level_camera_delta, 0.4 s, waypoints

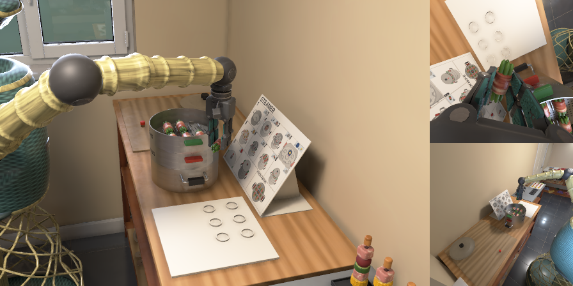R 34 681 1355, 0 100 0, -89 0 45, 31. Base. Camera 927, 1 45 89, 100 -3 0

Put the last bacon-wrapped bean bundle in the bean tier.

R453455633500456500498 B500500500
